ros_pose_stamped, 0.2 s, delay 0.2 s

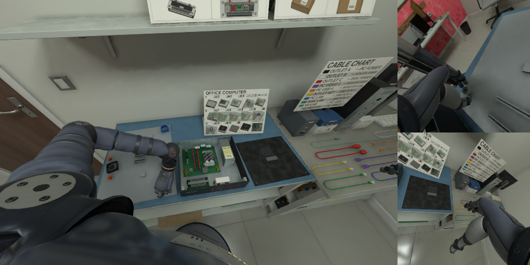R 410 -410 374, 0 0 -100, 100 0 0, 96, tips 15 -12 123, 21 106 124, 4 106 125, -13 107 122, -28 104 102. L 266 268 44, 0 1 -100, 100 1 0, 30, tips 15 -24 125, 24 -69 125, 6 -69 125, -10 -40 67, -21 -39 60. Base. Camera 122 28 727, 60 24 -76, 37 -93 0
right_pose: {position: {x: 0.4099, y: -0.4096, z: 0.3740}, orientation: {x: -0.707, y: -0.707, z: 0.000, w: 0.000}}
right_gripper: {position: 0.0960}
right_thumb: {thumb_x: 0.0150, thumb_y: -0.0120, thumb_z: 0.1231}
right_index: {index_x: 0.0211, index_y: 0.1056, index_z: 0.1242}
right_middle: {middle_x: 0.0040, middle_y: 0.1063, middle_z: 0.1253}
right_ring: {ring_x: -0.0125, ring_y: 0.1067, ring_z: 0.1216}
right_little: {little_x: -0.0282, little_y: 0.1044, little_z: 0.1022}
left_pose: {position: {x: 0.2656, y: 0.2683, z: 0.0435}, orientation: {x: -0.702, y: -0.712, z: -0.004, w: 0.001}}
left_gripper: {position: 0.0298}
left_thumb: {thumb_x: 0.0151, thumb_y: -0.0243, thumb_z: 0.1246}
left_index: {index_x: 0.0235, index_y: -0.0691, index_z: 0.1255}
left_middle: {middle_x: 0.0062, middle_y: -0.0692, middle_z: 0.1254}
left_ring: {ring_x: -0.0098, ring_y: -0.0403, ring_z: 0.0666}
left_little: {little_x: -0.0208, little_y: -0.0387, little_z: 0.0597}
base: {forward: 0.0000, left: 0.0000, turn_left: 0.000}

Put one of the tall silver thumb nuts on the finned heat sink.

right_pose: {position: {x: 0.4100, y: -0.4098, z: 0.3740}, orientation: {x: -0.707, y: -0.707, z: 0.000, w: 0.000}}
left_pose: {position: {x: 0.2657, y: 0.2685, z: 0.0437}, orientation: {x: -0.702, y: -0.712, z: -0.004, w: 0.001}}
left_gripper: {position: 0.0149}
left_thumb: {thumb_x: 0.0152, thumb_y: -0.0329, thumb_z: 0.1246}
left_index: {index_x: 0.0235, index_y: -0.0611, index_z: 0.1255}
left_middle: {middle_x: 0.0062, middle_y: -0.0611, middle_z: 0.1254}
left_ring: {ring_x: -0.0099, ring_y: -0.0404, ring_z: 0.0667}
left_little: {little_x: -0.0206, little_y: -0.0386, little_z: 0.0597}
